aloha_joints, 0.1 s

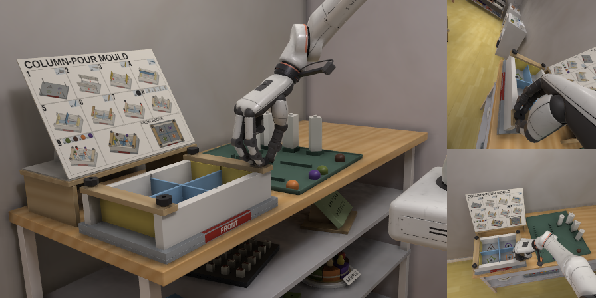R joints 3 6 126 38 52 -115, 508 110 128, -1 1 -100, 47 88 0, 19, tips 14 46 175, 34 83 177, 9 89 177, -14 58 83, -31 58 75. Torso joints 572. Base. Camera -125 1073 426, 60 -77 -23, -79 -61 -4
[0.052, 0.101, 2.192, 0.659, 0.914, -2.012, 0.14, 0.014, 0.046, 0.175, 0.034, 0.083, 0.177, 0.009, 0.089, 0.177, -0.014, 0.058, 0.083, -0.031, 0.058, 0.075, 0.572, 0.000, 0.000, 0.000]

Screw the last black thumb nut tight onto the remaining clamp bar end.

[0.003, -0.001, 2.308, 0.793, 0.637, -1.714, 0.03, 0.030, 0.079, 0.163, 0.030, 0.069, 0.172, 0.007, 0.072, 0.170, -0.015, 0.059, 0.081, -0.030, 0.059, 0.073, 0.572, 0.000, 0.000, 0.000]
